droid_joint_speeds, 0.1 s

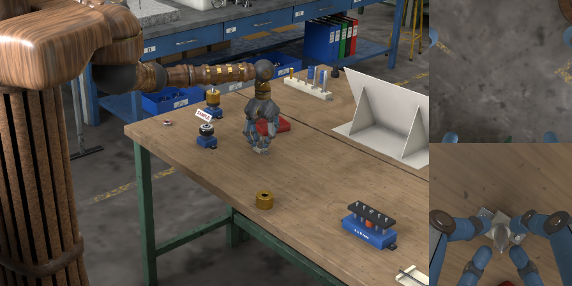R joints -35 66 85 77 -66 -89 -105, 782 -282 42, 0 0 -100, 43 90 0, 41, tips 0 -30 179, 30 0 179, 0 30 179, -30 0 179. L joints -12 88 82 126 -85 -102 -46, 446 578 291, 15 -1 -99, -39 -92 -5, 195, tips 0 110 179, 110 0 179, 0 -110 179, -110 0 179. Torso joints 400. Base. Camera -986 -1338 1094, 72 52 -46, 58 -81 0

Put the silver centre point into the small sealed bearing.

[0.00, 0.00, 0.00, 0.00, 0.00, 0.00, 0.00, 0.79, 0.000, 0.000, 0.000, 0.000, 0.000, 0.000, 0.000, 0.000, 0.000, 0.000, 0.000, 0.000, 0.00, 0.00, 0.00, 0.00, 0.00, 0.00, 0.00, 0.00, 0.000, 0.000, 0.000, 0.000, 0.000, 0.000, 0.000, 0.000, 0.000, 0.000, 0.000, 0.000, 0.000, 0.000, 0.000, 0.00]
